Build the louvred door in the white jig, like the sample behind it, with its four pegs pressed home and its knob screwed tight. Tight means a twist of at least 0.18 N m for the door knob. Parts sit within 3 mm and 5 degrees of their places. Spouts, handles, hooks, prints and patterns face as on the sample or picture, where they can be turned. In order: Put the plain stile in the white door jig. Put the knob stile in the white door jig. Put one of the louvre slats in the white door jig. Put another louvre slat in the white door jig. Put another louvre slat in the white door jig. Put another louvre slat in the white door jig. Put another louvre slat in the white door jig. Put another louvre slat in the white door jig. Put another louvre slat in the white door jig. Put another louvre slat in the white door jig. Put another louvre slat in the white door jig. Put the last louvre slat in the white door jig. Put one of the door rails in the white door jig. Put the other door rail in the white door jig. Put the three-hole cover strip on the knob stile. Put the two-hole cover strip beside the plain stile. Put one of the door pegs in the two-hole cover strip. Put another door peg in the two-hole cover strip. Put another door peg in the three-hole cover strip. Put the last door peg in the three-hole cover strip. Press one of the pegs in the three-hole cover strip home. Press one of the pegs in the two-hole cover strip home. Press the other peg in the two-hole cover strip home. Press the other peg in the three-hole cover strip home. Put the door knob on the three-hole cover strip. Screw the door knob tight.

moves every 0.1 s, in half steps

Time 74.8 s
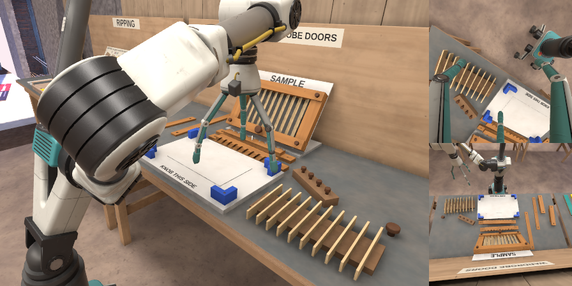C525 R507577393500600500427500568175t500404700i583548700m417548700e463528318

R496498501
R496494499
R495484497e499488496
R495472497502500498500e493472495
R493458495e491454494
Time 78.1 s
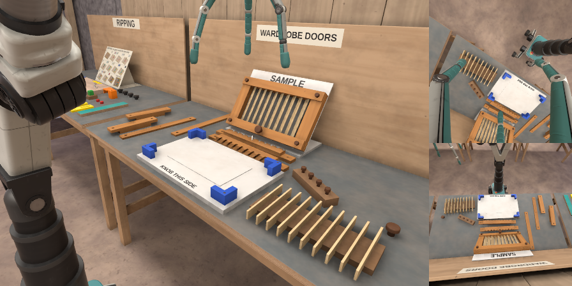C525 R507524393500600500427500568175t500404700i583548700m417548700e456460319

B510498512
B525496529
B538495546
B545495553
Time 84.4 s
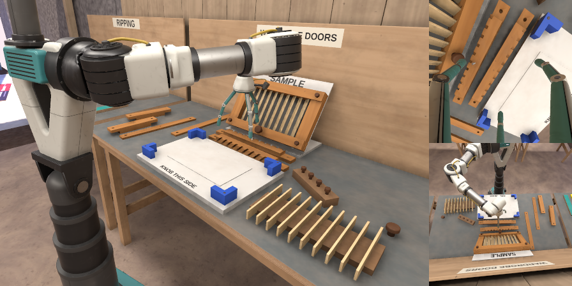C525 R522609514500600500427500431175t500404700i583548700m417548700e531526426

hold
hold
R503514504t500502500i499499500m501499500
R508532509498502500500t500507500i494497500m506497500
R513560512498504500500t500512500i490494500m510494500
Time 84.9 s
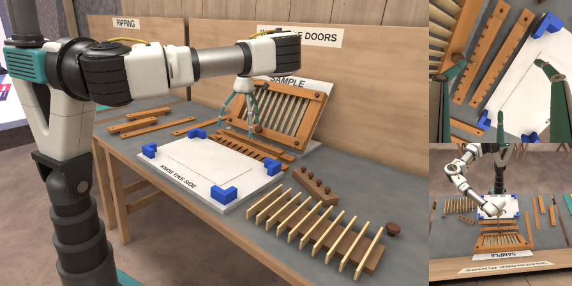C525 R523610515500600500427500431174t500407700i581547700m419547700e531527426

R513576512498506500500t500511500i490495500m510494500
R510576508t500511500i491495500m509495500
R505564503t500511500i490495500m510495500
R500542500t500511500i491494500m509495500
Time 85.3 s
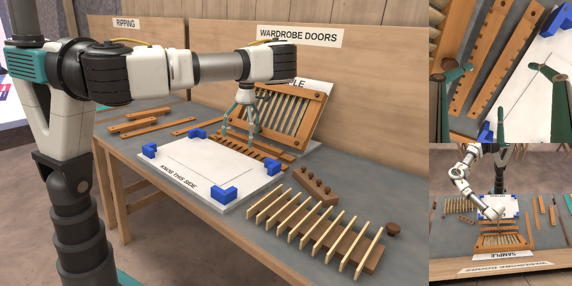C525 R525622516499600499425499433143t500423700i567539700m433539700e530533429

Rt500511500i491494500m509494500
Rt500511500i491494500m509494500
Rt500511500i490495500m510494500
Rt500511500i490495500m510495500
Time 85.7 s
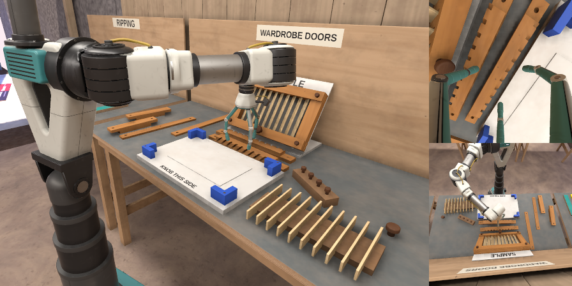C525 R525625516500600499425499433117t500436700i557532700m443532700e530534430

Rt500511500i490495500m510495500
Rt500511500i490494500m510494500
Rt500512500i490494500m510494500
Rt500511500i490494500m510494500
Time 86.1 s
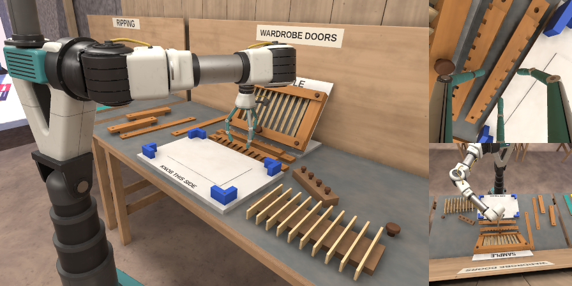C525 R525626516500600499425499433084t500453700i542525700m458524700e530534430

Rt500503499i496498499m504498499
Rt500509498i489493498m511493498
Rt500502500i497498500m503499500
R498512500t500506500i493496500m507496500
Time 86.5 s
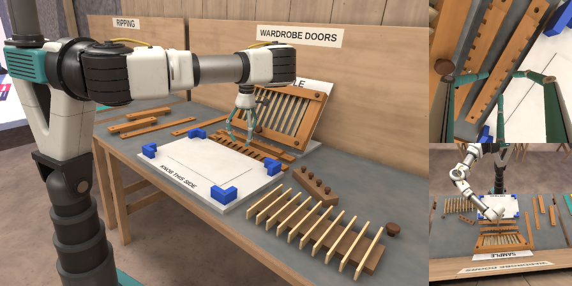C525 R525626516500600499425499433064t500462698i533519698m467519698e530534430

R498528500502500500500t500497501i503502501m497502501
R498544500
R498548500502500498500
R496534499
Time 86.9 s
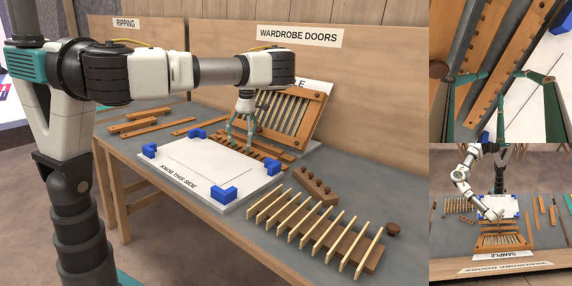C525 R525631517500600500425500433067t500460699i534520699m466520699e530537430

R496520499
hold
hold
hold
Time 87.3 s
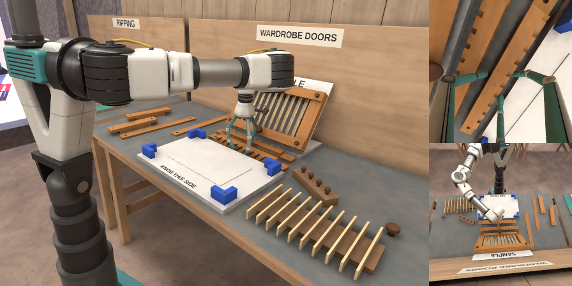C525 R525634516501600500425500433068t500460699i535520699m465520699e530538430

Rt500508500i493496500m507496500
Rt500506501i494497501m506496501
Rt500506501i494497501m506496501
Rt500506500i494496500m506496500
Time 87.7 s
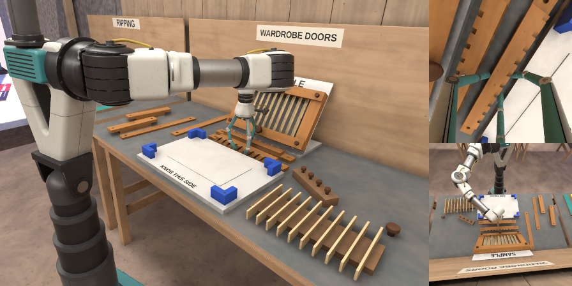C525 R525634516501600500425500433055t500466701i529517700m471517700e530538430

R498496500t500508500i493495500m507496500
Rt500508499i493495499m506495499
Ri495494500m503496500
Rt500507499i498494499m500496500
Ri500495500m499496500
Rm499496500
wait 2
R498478498
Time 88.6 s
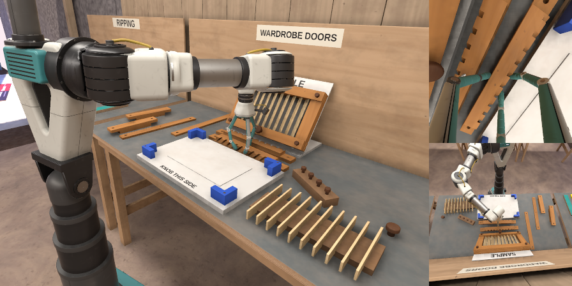C525 R525634517501600500425500433050t500468701i525517701m474517701e530538430

R496456499
R493422497
R484398493
R461394478500498500500e509450474
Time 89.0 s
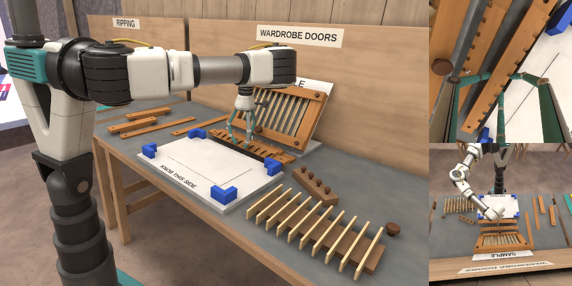C525 R524625516501600500425501433050t500467701i525516701m474517701e530534429

R432406459e511454465
R407438444500496500500e512464459
R397472438
R416506450498496502500
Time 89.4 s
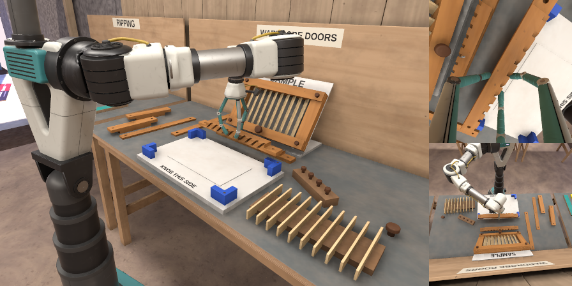C525 R512614509501600501427501432050t500467701i525516701m474517701e532527423

R444526467
R472526481
R486514493
hold
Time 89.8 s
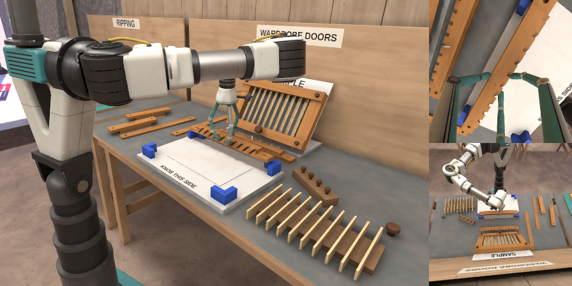C525 R505618504500600500427500431050t500467701i525516701m474517701e533529421

hold
hold
hold
hold
R498500498502500498500
